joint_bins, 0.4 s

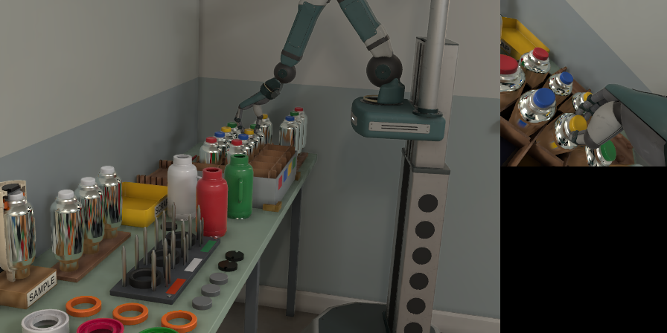R joints 11 25 136 -19 0, 501 -68 191, 2 0 -100, 98 -18 2, 30, tips 14 21 125, 24 65 126, 6 67 125. Torso joints 718. Base. Camera 312 2149 689, 8 -96 -27, -100 -9 4

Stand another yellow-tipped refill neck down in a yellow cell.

128 117 129 138 128 145 129 121 128 128 141 128 128 139 128 128 128 128 128
